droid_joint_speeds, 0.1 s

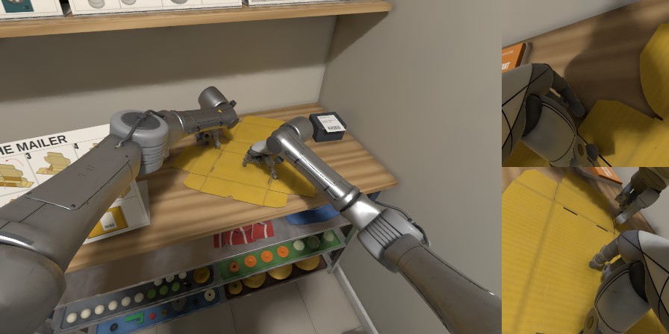R joints 49 14 -38 80 49 -71 -12, 708 30 13, 1 0 -100, 48 88 0, 76, tips 9 -12 132, 16 114 133, 6 47 80, -11 43 72. L joints 78 22 -92 36 74 -68 93, 846 234 9, -12 -17 -98, -56 -80 20, 24, tips 15 -22 122, 17 -79 123, 6 -47 80, -10 -43 72. Torso joints 748. Base. Head 5 44. Camera 136 8 590, 71 6 -70, 9 -100 0

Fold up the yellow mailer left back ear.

[0.00, 0.00, 0.00, 0.00, 0.00, 0.00, 0.00, 0.41, 0.000, 0.000, 0.000, 0.000, -0.014, 0.008, 0.000, 0.000, 0.000, 0.000, 0.000, 0.000, 0.01, 0.02, 0.01, 0.12, -0.04, -0.04, 0.10, 0.76, 0.000, 0.000, 0.000, 0.000, 0.000, 0.000, 0.000, 0.000, 0.000, 0.000, 0.000, 0.000, 0.000, 0.000, 0.000, 0.00, 0.00, 0.00]
